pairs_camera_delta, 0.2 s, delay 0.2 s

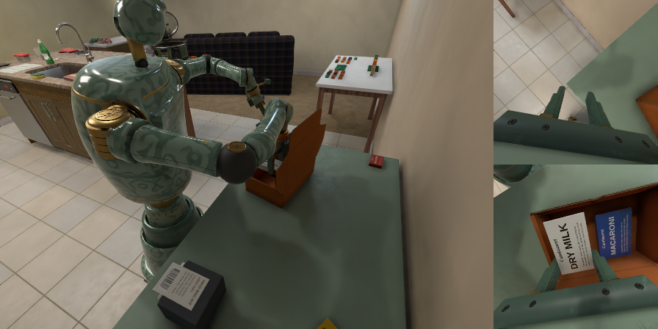R 107 6 845, 4 80 59, 60 -49 63, 57. L 90 -254 1171, 45 66 60, 18 59 -79, 40. Base. Camera 638, -5 -80 -60

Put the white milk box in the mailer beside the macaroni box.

R: position x=+5 y=+2 z=+3 rotation rx=+0.3 ry=+1.1 rz=+0.2 grip=-2 | L: position x=+0 y=+0 z=+0 rotation rx=+0.0 ry=+0.0 rz=+0.0 | base forward=+0 left=+0 turn_left=+0.0
